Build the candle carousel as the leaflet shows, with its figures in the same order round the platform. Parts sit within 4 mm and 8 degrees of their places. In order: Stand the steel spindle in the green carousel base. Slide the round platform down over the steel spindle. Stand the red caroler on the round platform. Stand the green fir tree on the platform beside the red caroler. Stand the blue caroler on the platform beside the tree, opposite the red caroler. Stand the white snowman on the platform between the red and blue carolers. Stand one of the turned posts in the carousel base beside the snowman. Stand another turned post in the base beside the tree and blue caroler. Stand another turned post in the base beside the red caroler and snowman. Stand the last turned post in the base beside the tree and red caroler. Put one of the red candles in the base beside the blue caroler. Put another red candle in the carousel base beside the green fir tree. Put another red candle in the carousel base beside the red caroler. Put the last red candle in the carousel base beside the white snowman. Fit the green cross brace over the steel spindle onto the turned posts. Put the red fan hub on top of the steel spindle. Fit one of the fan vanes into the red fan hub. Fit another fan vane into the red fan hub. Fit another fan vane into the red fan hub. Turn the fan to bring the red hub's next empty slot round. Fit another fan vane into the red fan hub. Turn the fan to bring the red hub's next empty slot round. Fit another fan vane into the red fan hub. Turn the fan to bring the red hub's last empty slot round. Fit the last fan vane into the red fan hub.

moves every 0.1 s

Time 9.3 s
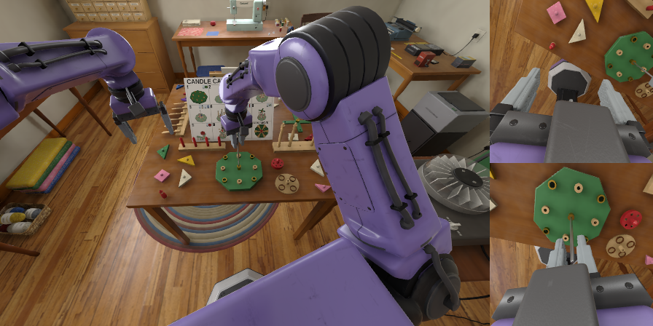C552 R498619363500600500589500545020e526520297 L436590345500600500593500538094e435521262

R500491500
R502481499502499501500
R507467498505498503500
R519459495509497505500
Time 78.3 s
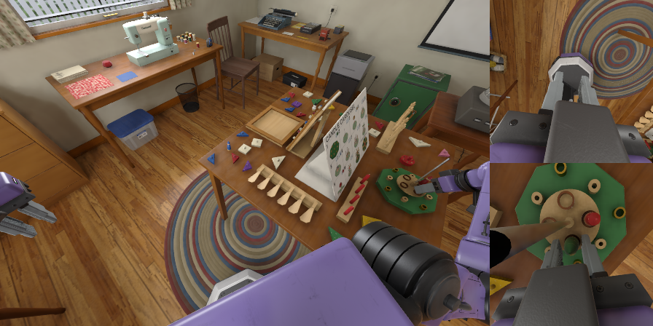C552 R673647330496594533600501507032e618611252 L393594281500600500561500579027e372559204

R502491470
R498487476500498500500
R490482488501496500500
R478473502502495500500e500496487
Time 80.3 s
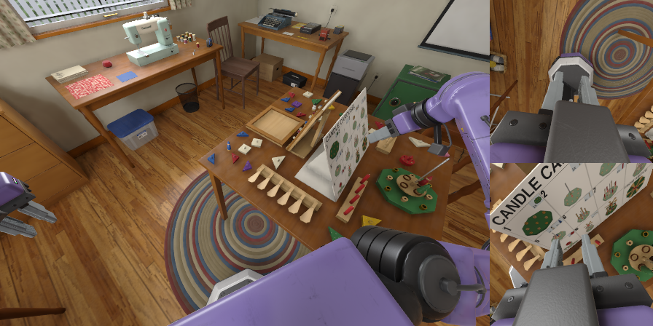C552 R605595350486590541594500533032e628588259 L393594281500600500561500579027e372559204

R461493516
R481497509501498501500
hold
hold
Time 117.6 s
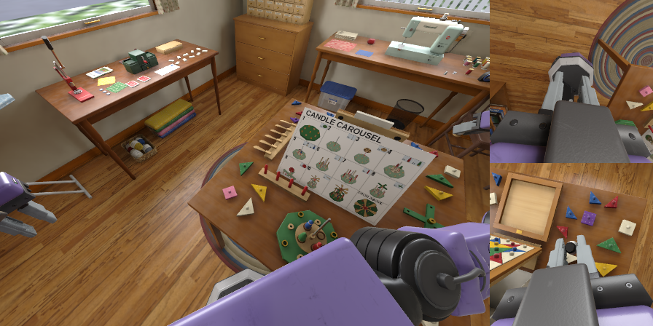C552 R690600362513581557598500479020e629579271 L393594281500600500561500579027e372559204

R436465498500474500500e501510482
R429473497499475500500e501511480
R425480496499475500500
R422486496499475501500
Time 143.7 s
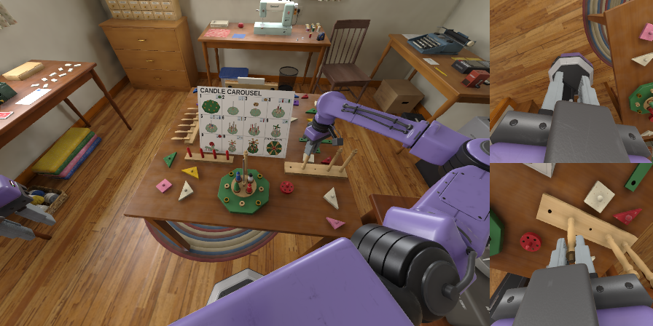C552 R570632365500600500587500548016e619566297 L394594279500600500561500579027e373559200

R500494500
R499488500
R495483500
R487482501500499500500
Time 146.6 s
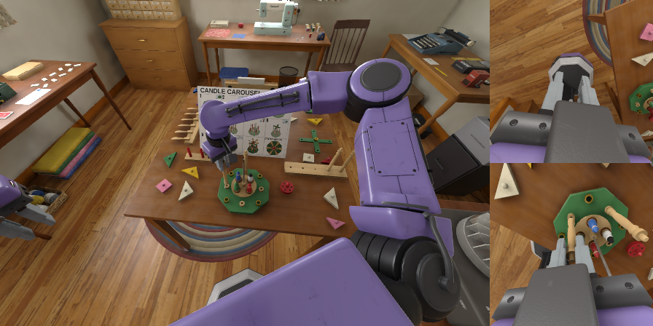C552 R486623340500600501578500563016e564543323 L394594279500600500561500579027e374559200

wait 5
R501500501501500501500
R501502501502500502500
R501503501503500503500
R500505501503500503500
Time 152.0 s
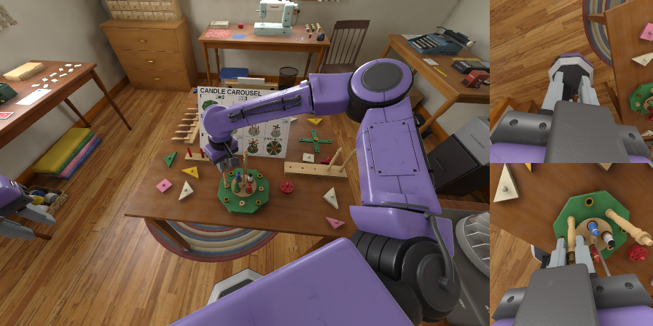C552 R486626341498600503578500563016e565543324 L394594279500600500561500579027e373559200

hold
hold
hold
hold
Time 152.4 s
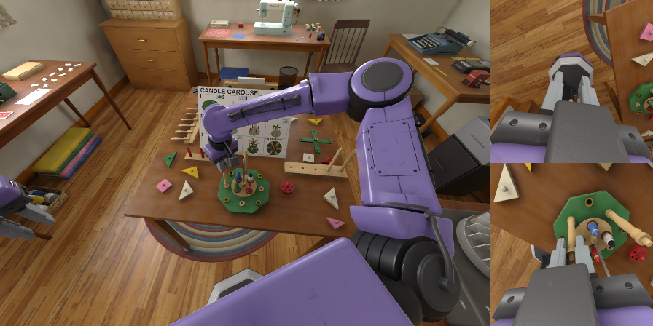C552 R486625341498600503578500563016e565543323 L394594279500600500561500579027e374559200

R500499500
R500498500499500500500
hold
hold
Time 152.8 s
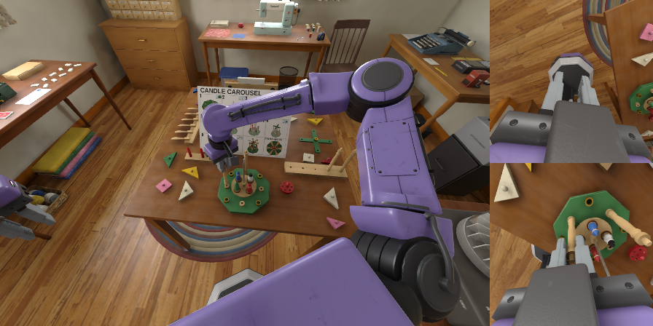C552 R486625340498600502578500563016e565542323 L394594279500600500561500579027e374559200

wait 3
R500501500
R500503500
R500505500
R500506500
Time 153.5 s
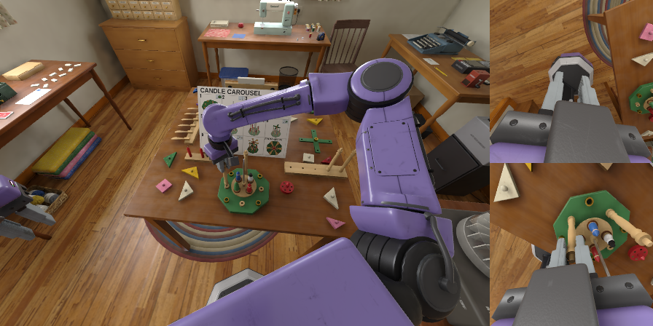C552 R486625340498600502578500563016e565543323 L394594279500600500561500579027e374559200

R500508500
R500500500
hold
hold
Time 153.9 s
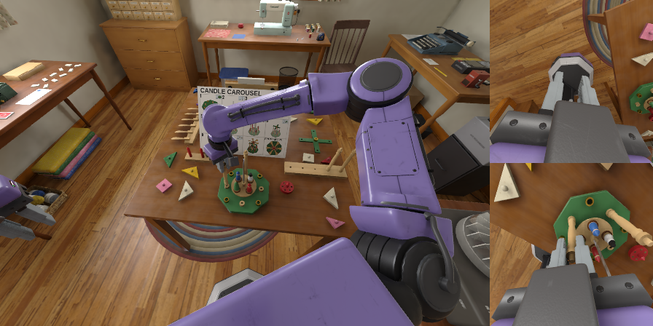C552 R485626341498600503578500563016e564543324 L394594279500600500561500579027e373559200

hold
hold
hold
R501499499
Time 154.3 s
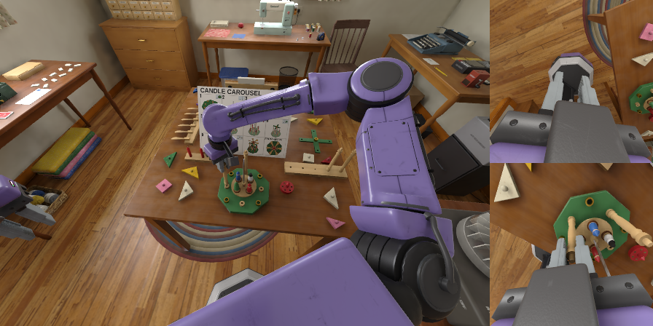C552 R486625341498600502578500563016e564542323 L394594279500600500561500579027e374559200

R500498499
hold
R500498499
hold
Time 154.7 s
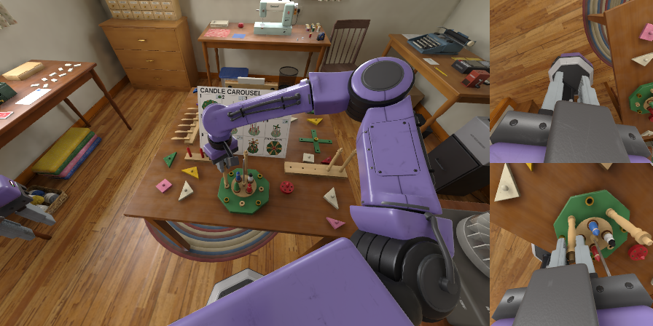C552 R486625340498600502578500563016e564542323 L394594279500600500561500579027e374559200

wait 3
R500502500
R500504500
R500506500
R500506500
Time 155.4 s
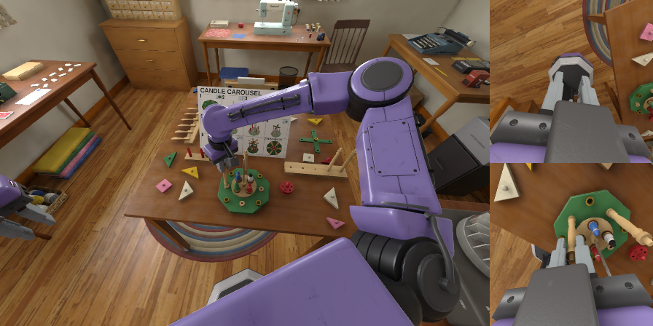C552 R486625340498600502578500563016e564542323 L394594279500600500561500579027e374559200

R500508500
R500500500
hold
hold
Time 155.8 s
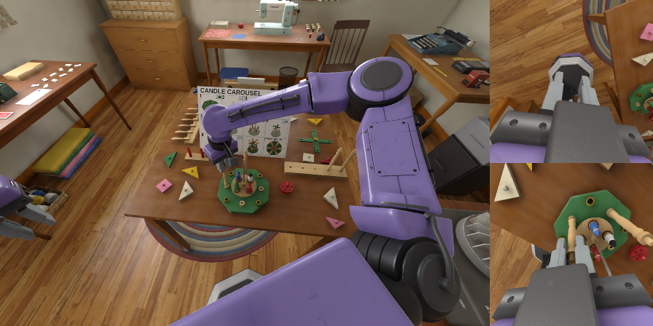C552 R485626340498600503578500563016e564542324 L394594279500600500561500579027e373559200

hold
R501500500
hold
hold
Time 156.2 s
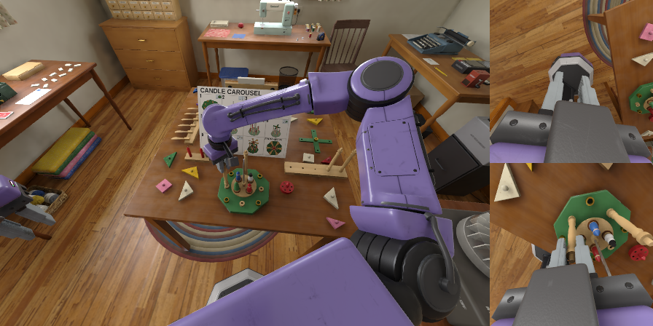C552 R486625340498600502578500563016e564542323 L394594279500600500561500579027e374559200

R501498500499500500500
hold
hold
hold
R500499500
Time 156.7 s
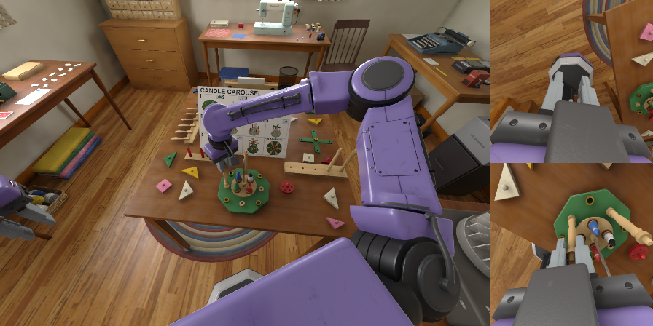C552 R486625340498600501578501563016e565542323 L394594279500600500561500579027e374559200

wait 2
R500501500
R500502500
R500504500
R500506500
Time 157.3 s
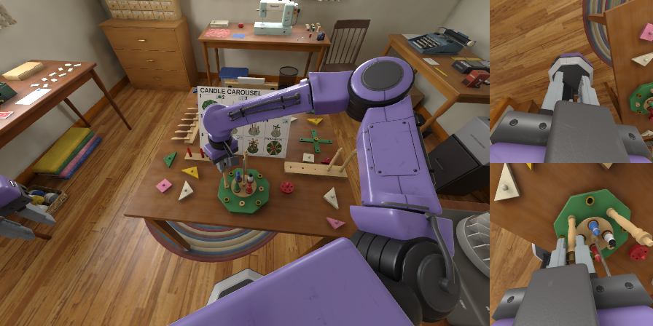C552 R486625340498600501578501563016e564542323 L394594279500600500561500579027e374559200

R500507500
R501509500
R501500500
hold
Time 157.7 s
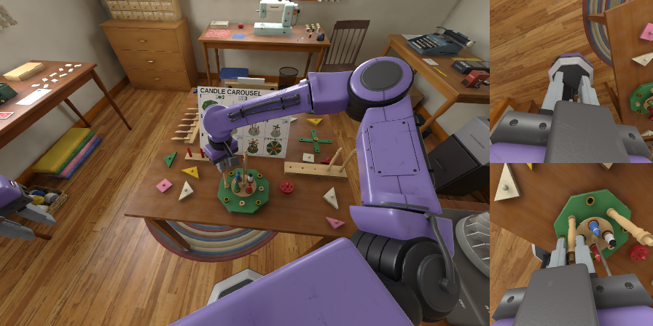C552 R486626340497600502578501563016e564542324 L394594279500600500561500579027e373559200

hold
R500500501
hold
hold
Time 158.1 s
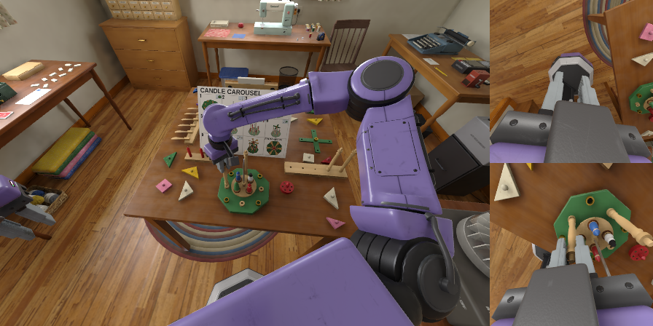C552 R486625340498600501578501563016e564542323 L394594279500600500561500579027e374559200

R500499500
R500497500
R500497500499500500500
hold
hold
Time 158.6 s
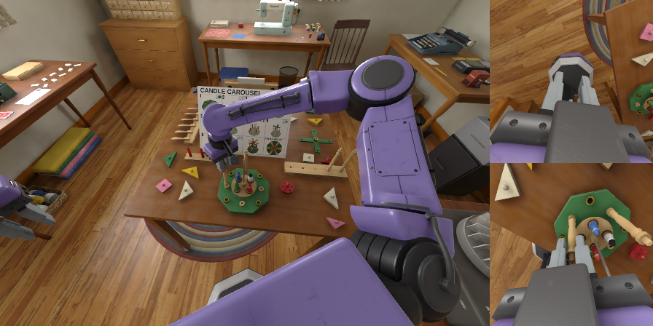C552 R486625340498600501578501563016e564541323 L394594279500600500561500579027e374559200

R500500500499500500500
hold
hold
hold
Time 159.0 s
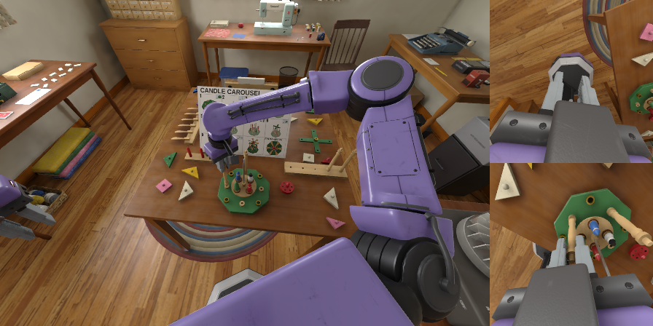C552 R486625340498600500578502563016e564542323 L394594279500600500561500579027e374559200

hold
R500502500
R500504500
R500506500
R500507500
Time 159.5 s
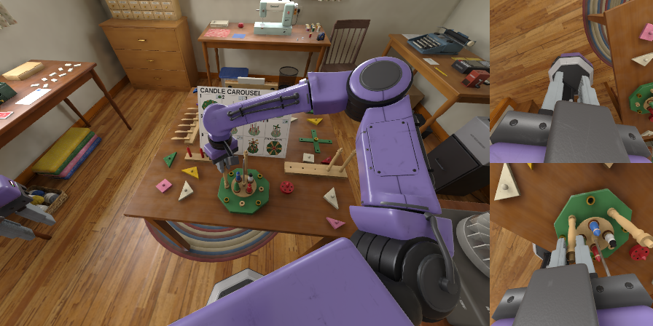C552 R486626340498600500578502563016e564542323 L394594279500600500561500579027e374559200

R500507500
R500507500
R500507500
hold
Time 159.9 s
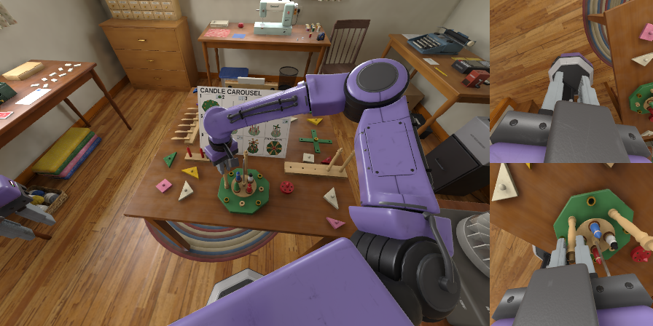C552 R486628340498600500578502563016e563543323 L394594279500600500561500579027e374559200

R500503499
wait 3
R500500500
hold
hold
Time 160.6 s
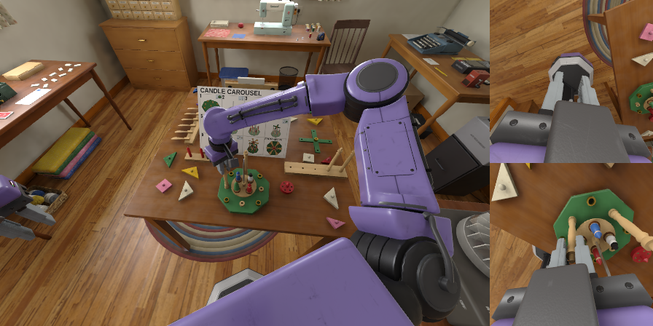C552 R486628340498600500578502563016e563543323 L394594279500600500561500579027e374559200

hold
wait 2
R500500500500500500514
hold
hold
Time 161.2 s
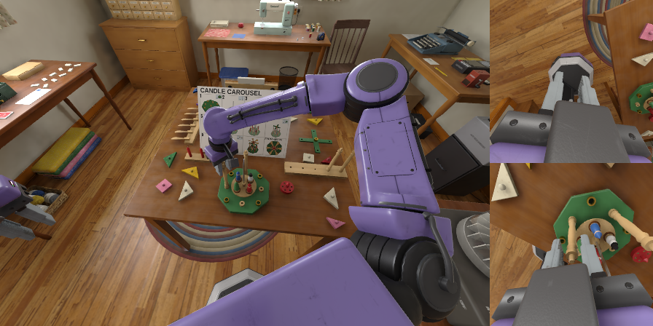C552 R486628340498600500578502563030e563543323 L394594279500600500561500579027e374559200

hold
R501499500
R501494500
R501486500
R504473502
R510463505500501500500
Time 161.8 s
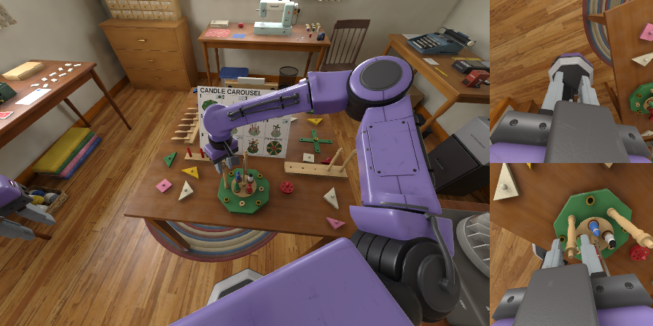C552 R486625340498600500578502563030e564541323 L394594279500600500561500579027e374559200

R524462513500502500500e526488491
R539468520500503499500e537494491
R553480526499504499500
R562490529499504499500
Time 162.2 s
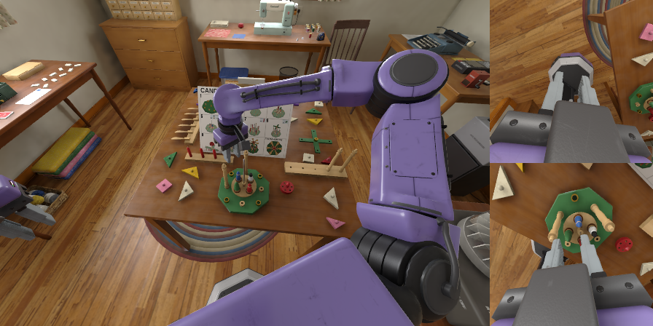C552 R496614346498600500580501560030e574538320 L394594279500600500561500579027e374559200

R568497527499504499500e553511487
R571501523500503499500e555515484
R573502518500503499500e557519480
R574503515500503499500e555522477
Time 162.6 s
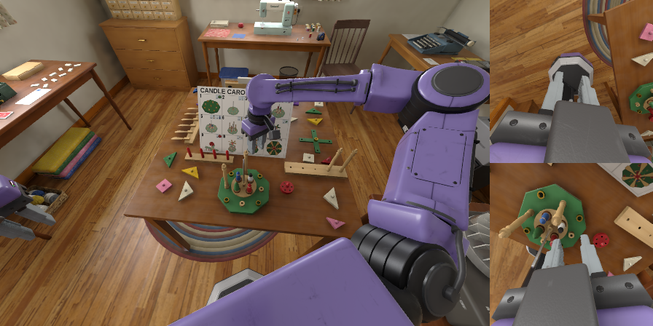C552 R514613352498600500582502558030e591542315 L394594279500600500561500579027e374559200

R575503512e553524474
R575503511500502499500e551527471
R575503509500502499500e548531469
R576503508500503499500e544536468
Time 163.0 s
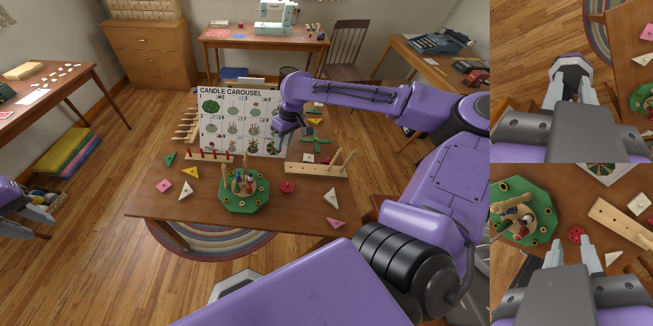C552 R537614356498600500583502556030e608550306 L394594279500600500561500579027e374559200

R576503508e539540468
R576503507499503498500
R576504507
R576504507499503498500
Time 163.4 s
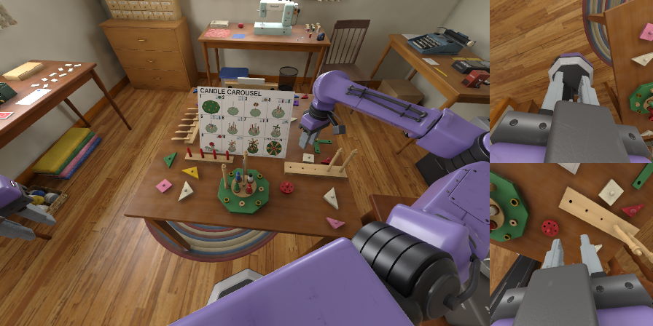C552 R561615359498600500585501553030e619563296 L394594279500600500561500579027e373559200

R575505507
R573506506500502499500
R567508506500502499500
R558509505500503498508
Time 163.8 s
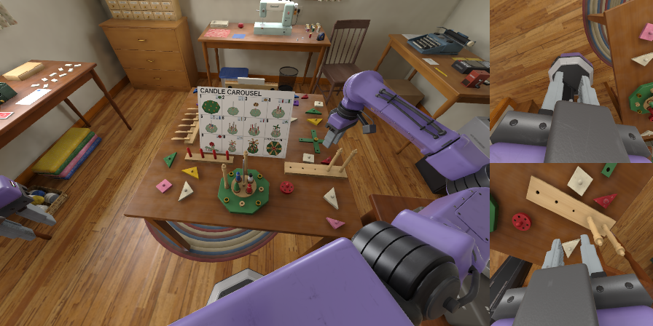C552 R586616361498600500586501551030e624575287 L394594279500600500561500579027e373559200

R542510504
R528510502500503498500
R515507501
hold
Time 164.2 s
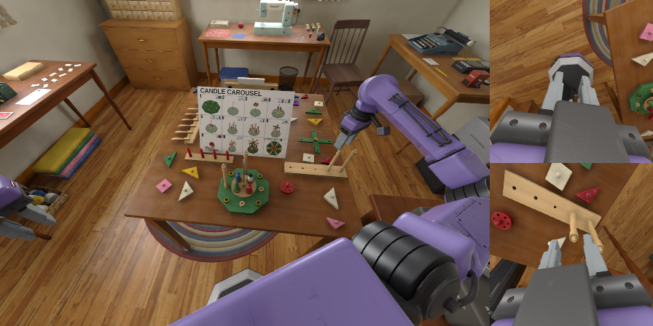C552 R597619362500600500587500549038e625580284 L394594279500600500561500579027e373559200

hold
R501501500
hold
hold
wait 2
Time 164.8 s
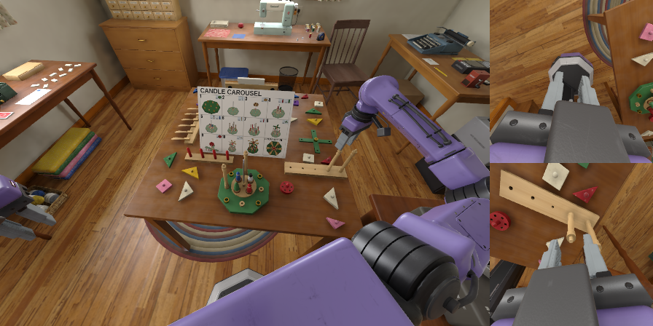C552 R598620362500600500588500548038e625580284 L394594279500600500561500579027e373559200

R500506499
R500513499
R500525499
R500533499
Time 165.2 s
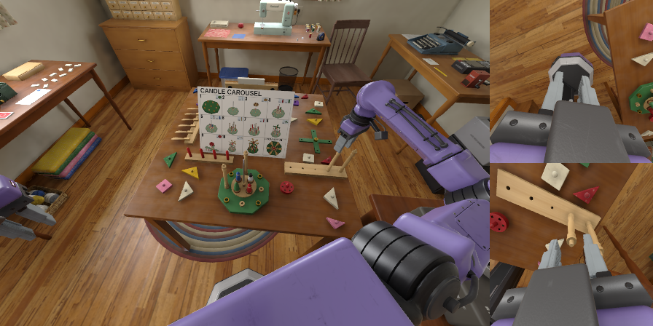C552 R598624362500600500588500548038e625581284 L394594279500600500561500579027e374559200

R500532499
R500526499
hold
hold
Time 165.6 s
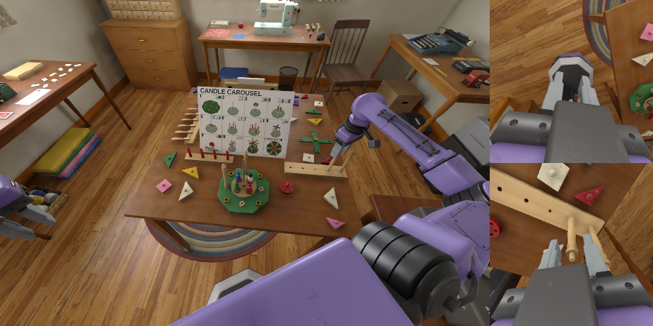C552 R598632362500600500588500548038e625582283 L394594279500600500561500579027e373559200

R500503500
R500501500
hold
R500500500500500500471
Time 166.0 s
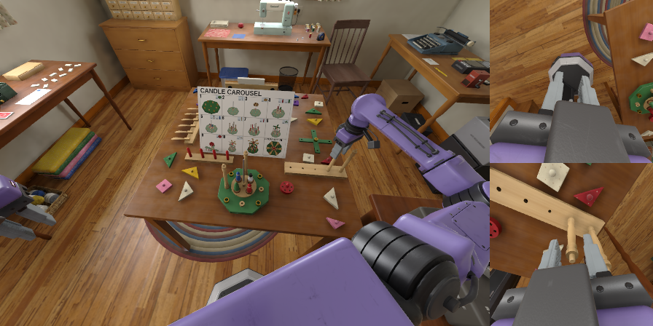C552 R598632362500600500588500548038e625582283 L394594279500600500561500579027e373559200

hold
hold
hold
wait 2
R500494500
